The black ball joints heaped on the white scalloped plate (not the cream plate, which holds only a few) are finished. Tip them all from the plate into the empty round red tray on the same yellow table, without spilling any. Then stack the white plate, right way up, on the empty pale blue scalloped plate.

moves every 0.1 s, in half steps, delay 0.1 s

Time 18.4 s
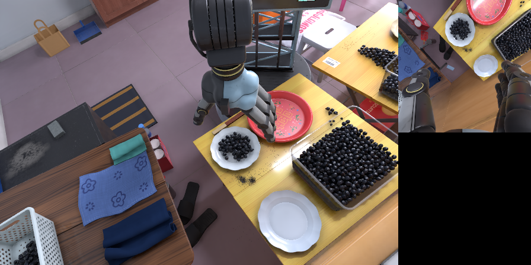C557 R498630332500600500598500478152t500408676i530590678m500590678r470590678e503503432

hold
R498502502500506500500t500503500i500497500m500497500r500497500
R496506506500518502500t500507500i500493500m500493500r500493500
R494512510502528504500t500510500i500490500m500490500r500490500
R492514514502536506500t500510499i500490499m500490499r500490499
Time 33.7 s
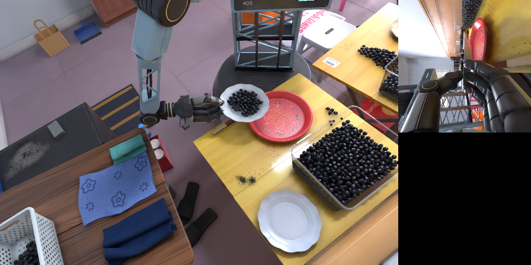C557 R483699401598515510485599500000t500485676i530506677m500509677r470507677e461583401

R518508522506496504500
R516510510508496506500
R516510502508498506500i500490496m500487495r500487494
R514510498506500508500
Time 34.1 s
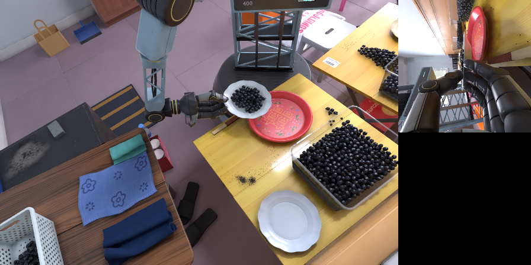C557 R488702405597520514480598504000t500485676i530506677m500509677r470507677e465582398

R512510498506500506500
R508506498
R502502498502500500500
hold
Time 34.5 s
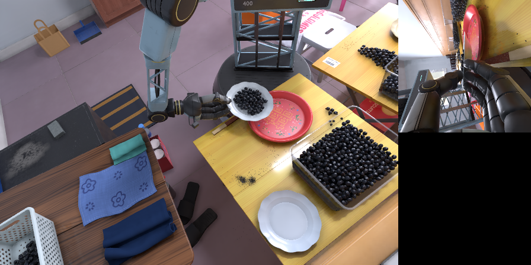C557 R489704404596523514476597507000t500485676i530506677m500509677r470507677e467581397

hold
R504498500502500502500
R508496498504500506500
R512494496506500510500
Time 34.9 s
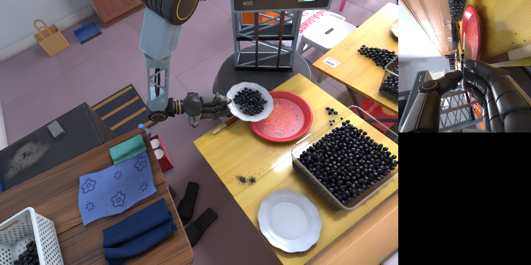C557 R490704404596525514473596508000t500485676i530506677m500509677r470507677e468580396

R512492496506498512500
R512492494506498512500
R514492494506500512500
R514494496506500512500
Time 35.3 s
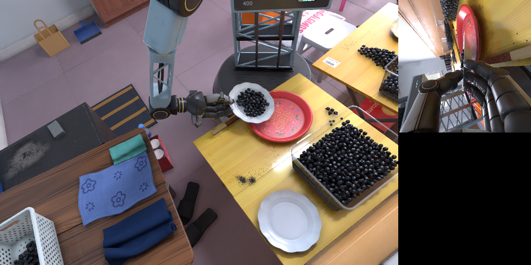C557 R493703403592535516462592513000t500485676i530506677m500509678r470507677e475572393

R512492496506500512500
R508492496504500510500
R506492498502498506500e528482490
R504492498502498506500e524484492
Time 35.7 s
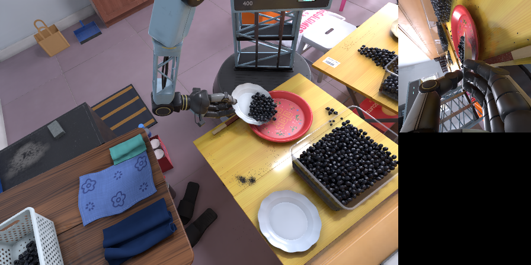C557 R494702402589542517455588515000t500485676i530506677m500509678r470507677e480568392

R506492498504500506500
R506492500504500504500
R506492500504498504500
R504492498502498504500
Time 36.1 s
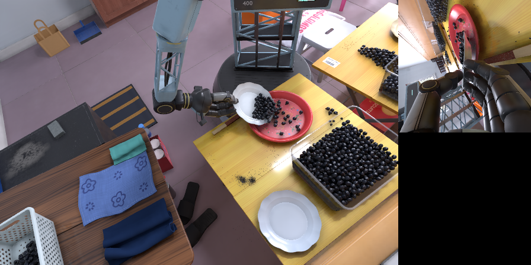C557 R496700402586547519450585517000t500485676i530506677m500509678r470507677e486563390

R504492498502500504500
R506492500502500506500
R506492500504500506500
R504492498504500506500
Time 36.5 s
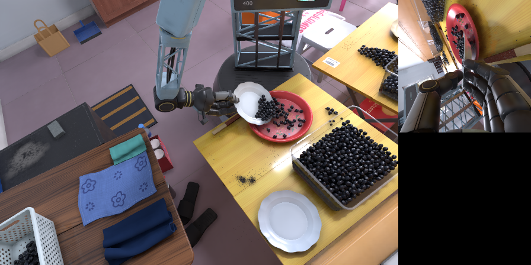C557 R497699402583552520445581519000t500485676i530506677m500509678r470507677e490559390

R504492498502498504500
R506492500502498506500
R504492500504500506500
R504490498504500506500
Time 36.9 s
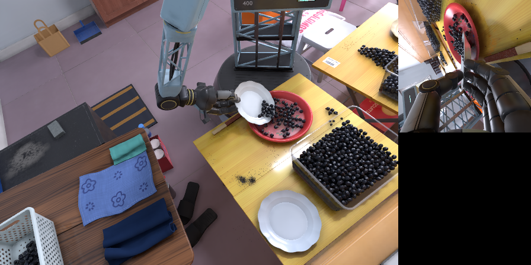C557 R498698402581555521441578520000t500486676i530506677m500509678r470507677e493557390

R504492498502498506500
R506492500502498508500
R504492500504498508500
R504490500504498506500
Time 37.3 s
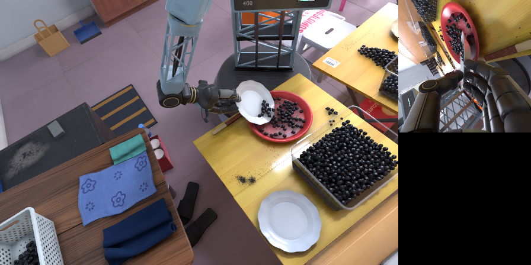C557 R499696402577560523436574521000t500486676i530506677m500509678r470506677e497553390

R504492500504500506500
R504492500504500508500
R506492498504498508500
R506492498504498506500
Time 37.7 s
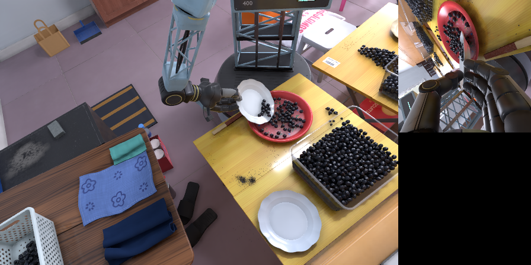C557 R499695401573564525432570522000t500486676i530506677m500509678r470506677e502549390

R504492500504498506500
R504490500504498508500
R504490500504500508500
R504492500504500508500
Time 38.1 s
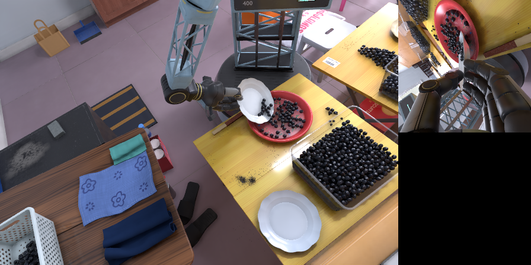C557 R500693401569567527427565523000t500486675i530506677m500509678r470506677e508546389

R504492500504498508500e532490498
R506490500506498508500
R508488498506498508500
R508488498506498508500
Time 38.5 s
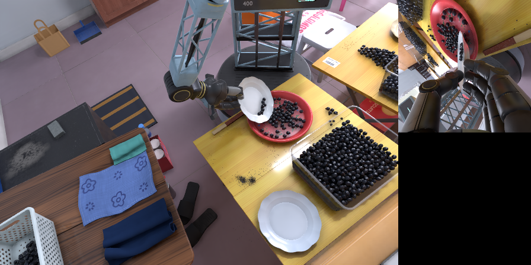C557 R501691401564571530423559525000t500486675i530506677m500509678r470506677e514543389

R510486498508500510500
R510484498510500512500
R510482498512500512500
R512484498512500510500
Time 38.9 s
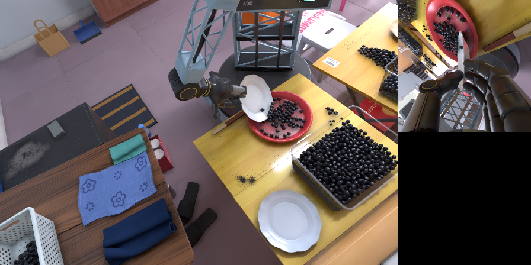C557 R504688401557574535418549529000t500486675i530506676m500509678r470506677e525539390

R510484496510500510500
R510484496510500510500
R512486496512500512500
R512488496512498512500
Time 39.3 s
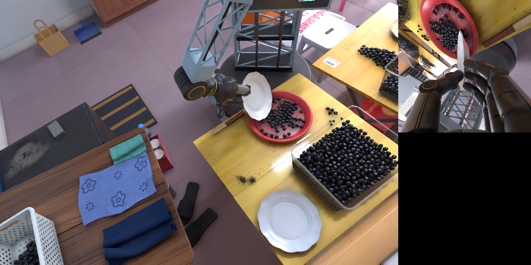C557 R506685400551576541414540533000t500486675i530506676m500509678r470506677e534537390

R512488494512498512500
R512490494512498512500
R512490494510496512500
R512492492510496514500
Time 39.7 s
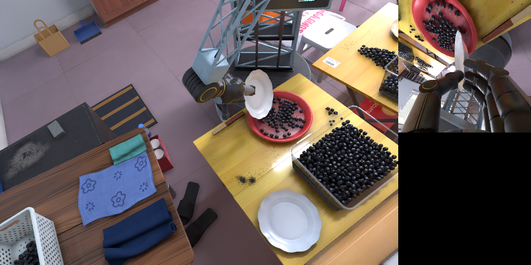C557 R508683399544577547411530534000t500487675i530506676m500509678r470506677e541537390

R512492492512496514500
R512492494512496512500
R512492494512496512500
R514492494512496512500e550514497
